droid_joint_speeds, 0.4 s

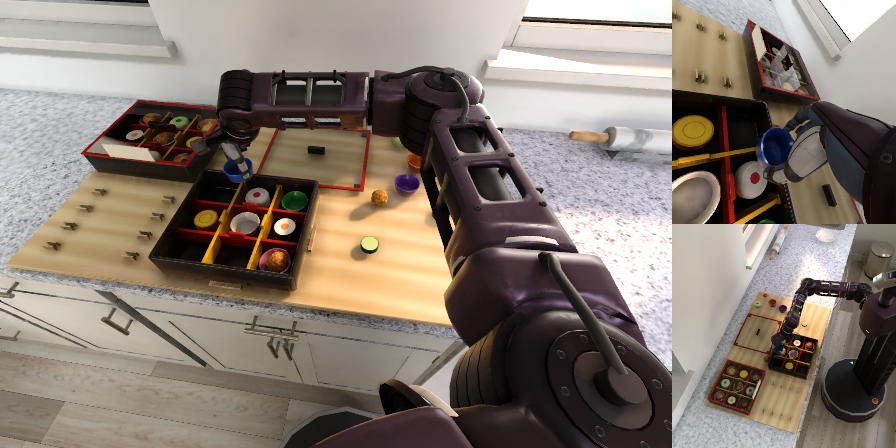R joints 90 37 -93 89 61 -63 54, 611 -114 1024, 0 0 -100, 99 10 0, 34, tips 11 7 104, 13 70 105, 6 37 56, -8 35 49, -18 34 45. Torso joints 706. Base. Camera 116 -42 1420, 53 -32 -79, -52 -85 0

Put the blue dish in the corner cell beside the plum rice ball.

[-0.07, -0.36, -0.04, -0.40, -0.03, 0.08, 0.01, 0.76, 0.000, 0.000, 0.000, 0.000, 0.000, 0.000, 0.000, 0.000, 0.000, 0.000, 0.000, 0.000, 0.000, 0.000, 0.000, -0.001, 0.000, 0.000, 0.000]
